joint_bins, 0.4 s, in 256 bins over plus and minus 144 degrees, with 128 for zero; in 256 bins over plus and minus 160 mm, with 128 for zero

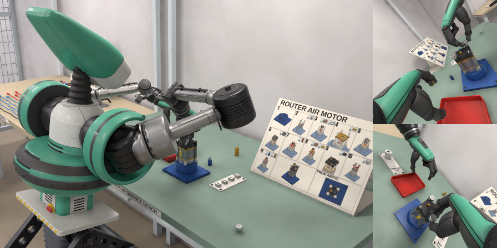R joints 125 38 -106 124 72 -66 74, 448 -16 153, 0 -1 -100, 95 31 0, 13, tips 15 33 124, 24 61 125, 6 60 125, -10 43 56, -22 41 51. L joints 77 58 -67 93 116 -50 -47, 567 144 121, 15 -31 -94, -37 87 -34, 68, tips 15 -5 125, 24 -88 125, 6 -88 125, -10 -40 66, -22 -39 60. Torso joints 228. Base. Camera -512 -1039 722, 64 68 -34, 73 -68 1

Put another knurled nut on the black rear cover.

129 120 128 125 129 115 150 0 128 128 128 128 128 128 128 128 128 128 128 128 128 128 128 128 128 128 128 128 128 128 181 128 128 128 128 128 128 128 128 128 128 128 128 128 128 128 128 128 128 128
